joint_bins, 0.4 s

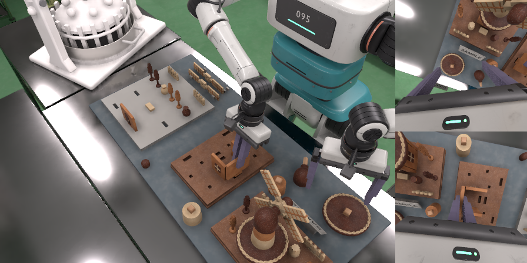R joints 104 -8 -112 77 -82 69 85, 471 97 107, 20 0 -98, -3 -100 0, 9. L joints 107 76 -99 117 -83 95 -109, 380 360 181, 0 1 -100, 50 -86 -1, 128. Torso joints 361. Base. Camera 910 545 997, -36 -53 -77, -78 62 -6

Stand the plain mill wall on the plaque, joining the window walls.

123 126 124 127 124 124 129 14 128 128 128 128 128 128 128 255 128 128 128 128
